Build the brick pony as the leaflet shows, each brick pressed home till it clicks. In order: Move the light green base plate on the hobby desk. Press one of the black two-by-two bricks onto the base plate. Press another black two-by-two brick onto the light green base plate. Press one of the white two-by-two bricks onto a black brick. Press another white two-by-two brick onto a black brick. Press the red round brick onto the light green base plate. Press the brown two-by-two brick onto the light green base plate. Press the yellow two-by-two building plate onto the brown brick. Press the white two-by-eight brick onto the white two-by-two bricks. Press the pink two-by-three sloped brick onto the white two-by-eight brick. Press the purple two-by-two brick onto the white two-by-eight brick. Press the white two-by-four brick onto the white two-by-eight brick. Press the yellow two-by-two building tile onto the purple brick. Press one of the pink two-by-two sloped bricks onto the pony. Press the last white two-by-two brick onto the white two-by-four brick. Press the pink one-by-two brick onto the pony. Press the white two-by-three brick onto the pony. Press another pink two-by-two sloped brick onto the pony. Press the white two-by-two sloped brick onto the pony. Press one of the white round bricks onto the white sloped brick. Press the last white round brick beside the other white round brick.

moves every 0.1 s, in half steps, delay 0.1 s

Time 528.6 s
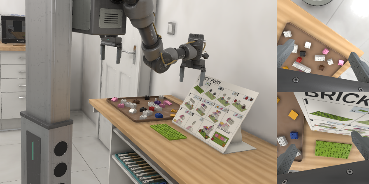C514 R578588668500600500573500432110e529552617 L472569685500600500427500568110e450470733

hold
R498494495505506493500
R496484488512516486500
R495474481519524480500
R495468474521526476500
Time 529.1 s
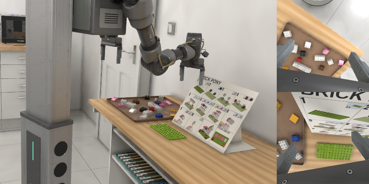C514 R578586667507600505568499427110e526555615 L472569685500600500427500568110e450470733

R498468469521524476500
R503468467522522477500
R507468462522520479500
R511466457522520479500
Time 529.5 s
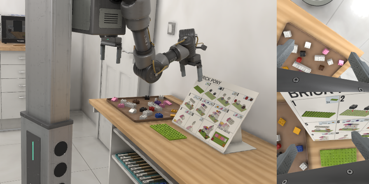C514 R577579661526595518555501416110e518562606 L472569685500600500427500568110e450470733

R511462453522518479500
R512462449522516479500
R518460445522514477500e483522447
R522460442522514477500
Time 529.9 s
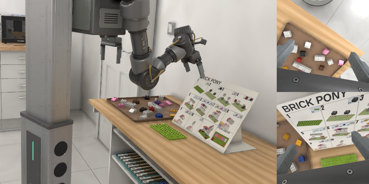C514 R580571650543586528544507411110e514568596 L472569685500600500427500568110e450470733

R525460439522514477500
R527460433522512477500
R531458430521510476500
R532456427520510478500e478514448
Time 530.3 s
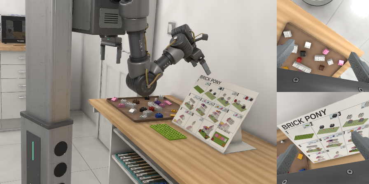C514 R585563638559572536538515409110e512572584 L472569685500600500427500568110e450470733

R525466443514506482500e479510466
R511484472508504490500
hold
hold
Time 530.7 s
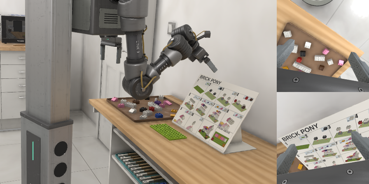C514 R589557628567563540536519409110e508574576 L472569685500600500427500568110e450470733

hold
hold
R500508500e498508504 L498508499e500510500
R500524500e498524504 L498524499e500524500
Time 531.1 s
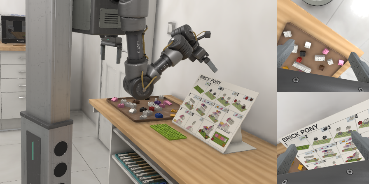C514 R589557628567563539536519409110e508574576 L472569685500600500427500568110e450470733

R500542500e501540498 L500542500e500542500
R500554500e505546487 L502552501e502552501
R500556500e509546482 L502556501e502554501
R500548500e506544492 L500548500e500548500
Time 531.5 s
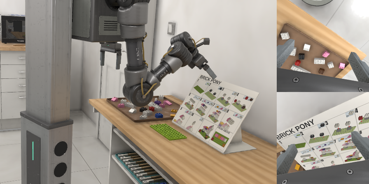C514 R589567628567563539536519409110e509581574 L472579685500600500427500568110e450478733

R500544500e501544498 L498542499e500544500
R497542501e498544504 L498542499e500542500
R497542501e498544504 L500542500e500542500
R500542500e498544504 L500542500e500544500
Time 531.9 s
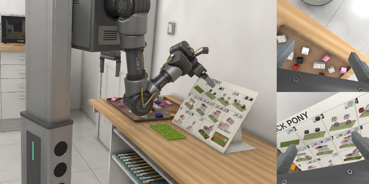C514 R589576628567563539536519409110e509590573 L472588685500600500427500568110e450487733

R502536501e495542513 L500536500e498536499
R500522500e489534521 L500522500e498522499
hold
hold
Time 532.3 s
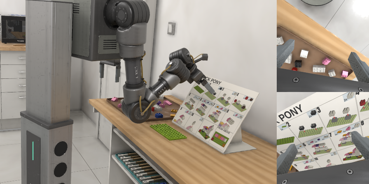C514 R589582628567563539536519409110e508598576 L472594685500600500427500568110e450495733

hold
hold
hold
hold
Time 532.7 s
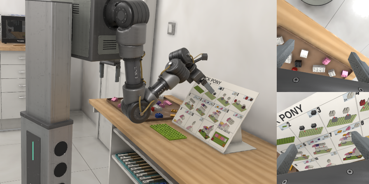C514 R589582628567563539536519409110e508599576 L472594685500600500427500568110e450494733

B500500498
B500500495
B500500490
B500500486
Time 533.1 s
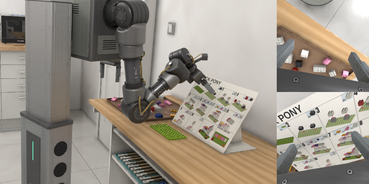C514 R589582627568563539535519408110e508599576 L472594685500600500427500569110e450494733

B500500482
B500500479
R501500498 B500500475
B500500472
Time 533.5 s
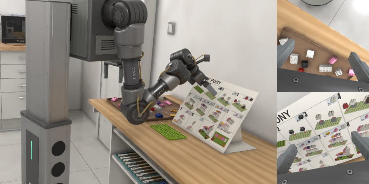C514 R591582618570563535530519406110e507599572 L478594683500600500431500573110e458494732

L501500498 B500500468
B500500465
B500500461
B500500458
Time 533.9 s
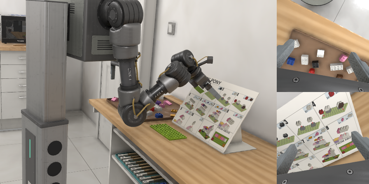C514 R592582602573563527520519404110e504599566 L487594678500600500439500579110e471494729

B500500455
R499500497 L500500500 B500500451
B500500447
B500500445
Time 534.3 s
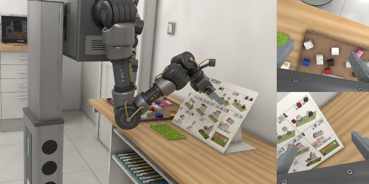C514 R592582580576563517506519402110e499599557 L498594670500600500451500587110e489495723

L501500498 B500500443
B500500439
B500500436
B500500434
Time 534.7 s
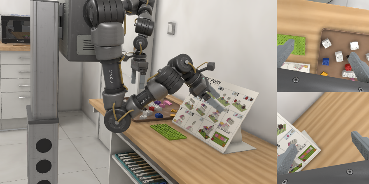C514 R587582552578563503488519402110e492599547 L511594658500600500468500595110e511495712

B500500431
B500500428
B500500426
B500500425
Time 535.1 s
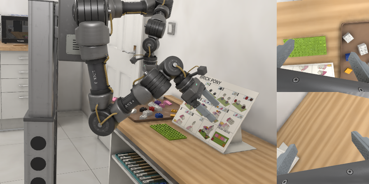C514 R574582522577563486468519407110e481599537 L523594641500600500488500599110e534495694

B500500423
B500500421
B500500420
R498500499 B500500418
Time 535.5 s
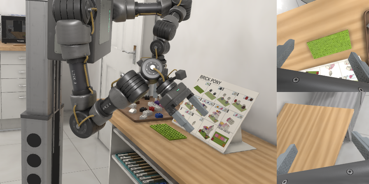C514 R553582491571563468447519417110e466599528 L531594620500600500512500599110e555495669

B500500417
B500500416
B500500415
B500500414
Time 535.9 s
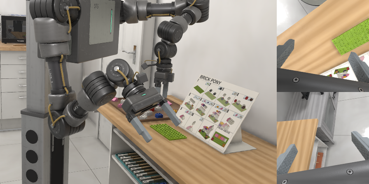C514 R523582465561563451428519434110e448599523 L535594595500600500537500593110e570495637

L500500500 B500500414
R498498499 B500500414
B500500414
B500500412
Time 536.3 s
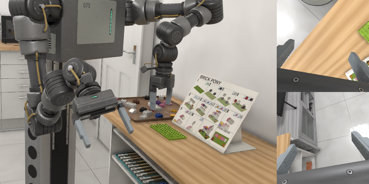C514 R487582447546563437413519455110e430599523 L532594569500600500560500580110e577495601

B500500412
B500500413
B500500414
B500500414
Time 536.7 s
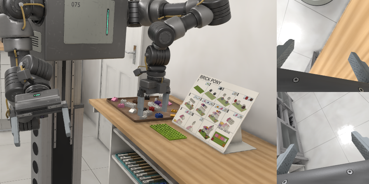C514 R446582440528563427404519480110e411599528 L522594545500600500579500561110e574495564

B500500415
B500500415
B500500417
B500500419
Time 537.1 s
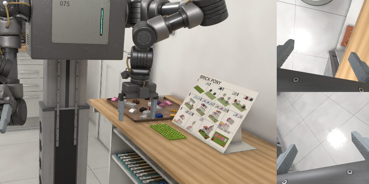C514 R406582443508563422402519505110e395599537 L506594526500600500592500539110e561495530

B500500420
B500500421
R500500500 B500500425
B500500425
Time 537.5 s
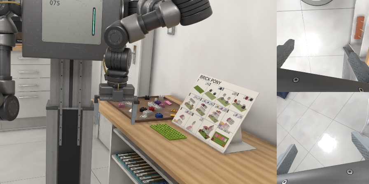C514 R370582455489563423406519529110e382599550 L488594511500600500599500515110e542495502

B500500427
B500500430
B500500433
B500500434
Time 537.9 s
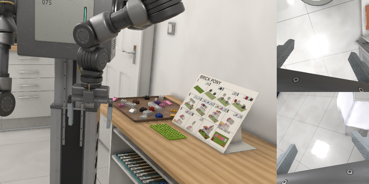C514 R341582473472563427415519549110e374599563 L468594502500600500600500493110e519495481

B500500437
B500500440
B500500443
B500500446
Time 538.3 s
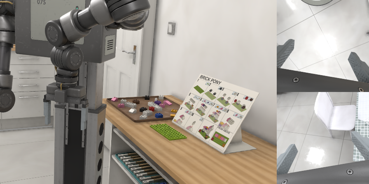C514 R320582494459563434426519564110e369599576 L450594498500600500597500474110e495495467

R503498499 B500500449
B500500452
B500500456
B500500460
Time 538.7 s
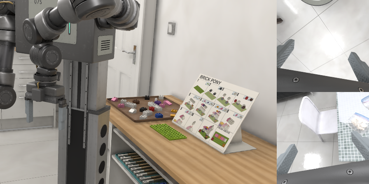C514 R306582513449563441436519575110e367599587 L435594497500600500592500460110e474495460

L502500501 B500500463
B500500466
B500500469
B500500472
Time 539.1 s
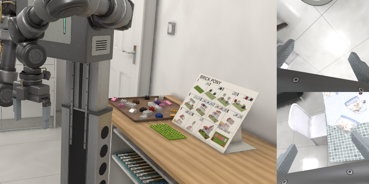C514 R298582528443563447445519581110e366599596 L425594498500600500586500450110e458495457

B500500476
B500500480
R501500498 B500500485
L503500499 B500500489
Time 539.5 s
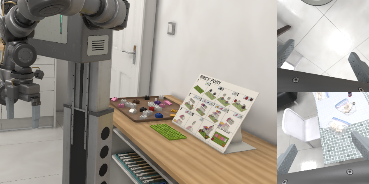C514 R294582538439563451451519585110e366599601 L418594500500600500583500444110e448495456

B500500492
hold
hold
B499500500
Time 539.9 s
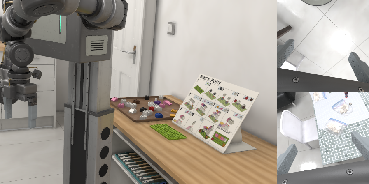C514 R293582541438563452452519586110e366599603 L416594500500600500582500442110e444495455

B498500500
B496500500
B495500500
B494500500
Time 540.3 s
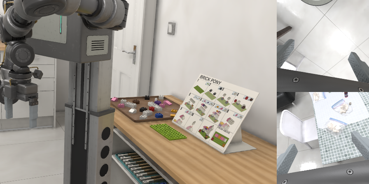C514 R293582542438563452453519586110e367599604 L417594501500600500582500442110e445495456

B493500500
B492500500
B492500500
R502500501 B491500500
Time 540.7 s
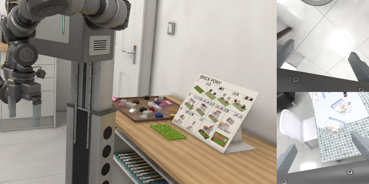C514 R295582544438563452453519586110e368599606 L419594503500600500582500442110e447495458

B490500500
B490500500
B490500500
B490500500
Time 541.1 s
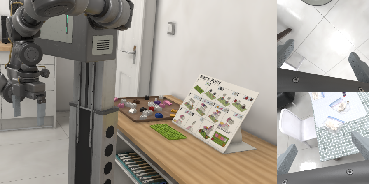C514 R298582548438563452453519586110e371599610 L421594507500600500582500442110e449495462

B489500500
B490500500
B490500500
B491500501
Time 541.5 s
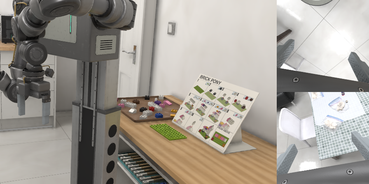C514 R301582552438563452453519586110e373599614 L424594511500600500582500442110e452495466

B491500501
B492500500
B493500500
B494500500
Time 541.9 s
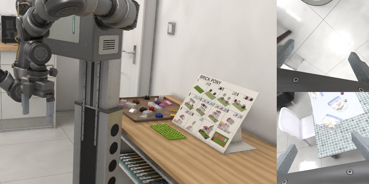C514 R303582554438563452452519586110e376599617 L426594514500600500582500442110e454495469

B495500500
B496500500
B497500500
hold
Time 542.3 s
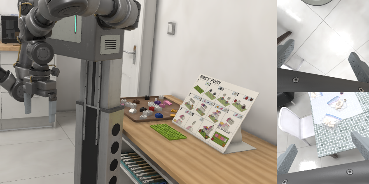C514 R304582556438563452452519586110e377599619 L428594515500600500582500442110e456495471

hold
hold
hold
hold
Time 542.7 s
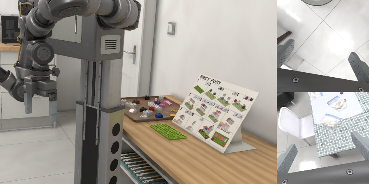C514 R304582556438563452452519586110e377599619 L428594515500600500582500442110e456495471

hold
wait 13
B500500504
B500500509
B500500514
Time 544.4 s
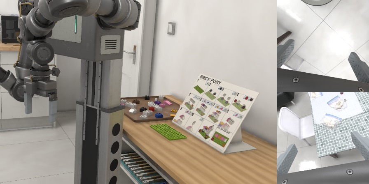C514 R304582556439563452452519586110e377599619 L428594515500600500582500443110e456495471

B500500519
B500500524
R501500498 B500500529
B500500533
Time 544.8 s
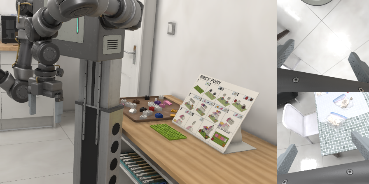C514 R308582548441563449447519583110e377599615 L433594514500600500585500447110e464495471

L502500501 B500500538
B500500542
R503498499 B500500546
B500500550
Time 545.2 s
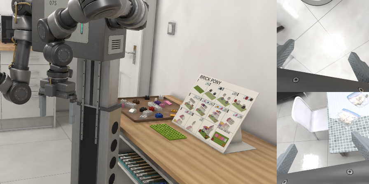C514 R315582532448563442438519576110e376599606 L444594513500600500590500457110e479495474

B500500555
B500500558
B500500561
L502500501 B500500564
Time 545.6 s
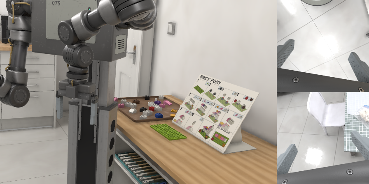C514 R330582511458563434427519565110e378599594 L460594514500600500596500473110e502495481

B500500568
B500500572
B500500574
R502500501 B500500577
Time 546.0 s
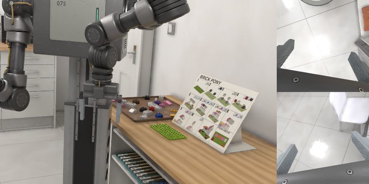C514 R353582489472563427415519549110e383599580 L480594518500600500600500493110e527495494

B500500578
B500500580
B500500582
B500500584
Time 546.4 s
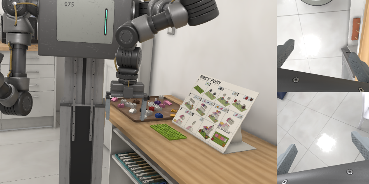C514 R385582469490563423406519527110e391599565 L501594528500600500599500517110e552495516

B500500585
R502498501 B500500585
B500500586
B500500587
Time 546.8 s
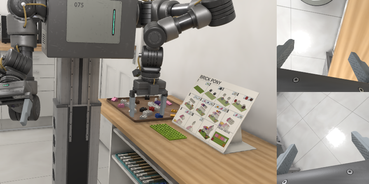C514 R423582458510563423402519502110e405599552 L520594544500600500591500542110e573495546

R500500500 B500500586
B500500586
B500500585
B500500584
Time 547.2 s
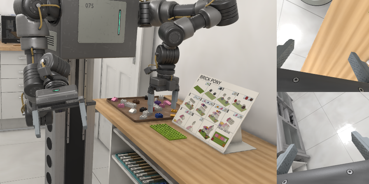C514 R464582456530563428405519476110e421599542 L535594565500600500577500564110e585495580

B500500582
B500500581
B500500579
B500500577
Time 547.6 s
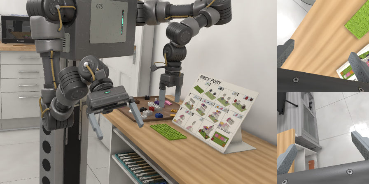C514 R502582465547563438414519453110e439599537 L544594588500600500558500581110e588495616

B500500574
B500500571
R498500499 B500500569
B500500565
